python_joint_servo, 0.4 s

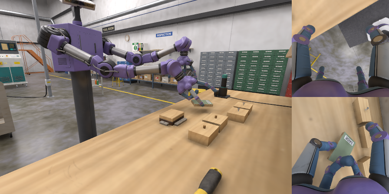R joints 54 -17 41 8 -66 107, 904 -14 62, 63 15 -77, 23 -97 0, 64, tips 0 -30 177, 110 0 179, 0 54 184, 26 0 114. L joints 64 1 48 53 -150 141, 764 306 161, -3 15 -99, -11 -98 -15, 195, tips 0 110 179, 110 0 179, 0 -110 179, -110 0 179. Camera 885 -952 321, -32 91 -26, 94 33 0
right.servo_j([0.949, -0.298, 0.710, 0.144, -1.148, 1.873])
right.gripper.move(0.064)
right.move_thumb(0.000, -0.030, 0.177)
right.move_index(0.110, 0.000, 0.179)
right.move_middle(0.000, 0.054, 0.184)
right.move_ring(0.026, 0.000, 0.114)
left.servo_j([1.124, 0.012, 0.835, 0.917, -2.616, 2.468])
left.gripper.move(0.195)
left.move_thumb(0.000, 0.110, 0.179)
left.move_index(0.110, 0.000, 0.179)
left.move_middle(0.000, -0.110, 0.179)
left.move_ring(-0.110, 0.000, 0.179)

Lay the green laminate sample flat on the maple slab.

right.servo_j([0.785, -0.155, 1.091, 0.606, -1.474, 1.544])
right.gripper.move(0.049)
right.move_thumb(0.000, -0.016, 0.170)
right.move_index(0.109, 0.000, 0.179)
right.move_middle(0.000, 0.032, 0.178)
left.servo_j([1.123, 0.011, 0.836, 0.917, -2.618, 2.469])
